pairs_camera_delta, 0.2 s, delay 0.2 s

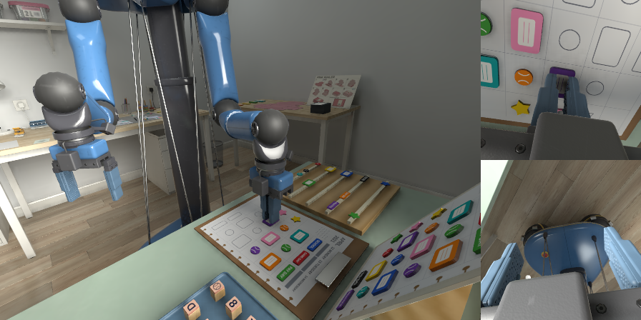R -332 78 518, 5 93 37, -100 3 6, 94. L 75 137 563, 5 93 37, -67 -24 70, 12. Base. Camera 362, -5 -93 -37

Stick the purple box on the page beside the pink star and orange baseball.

L: position x=+0 y=+2 z=+1 | base forward=+0 left=+0 turn_left=+0.0
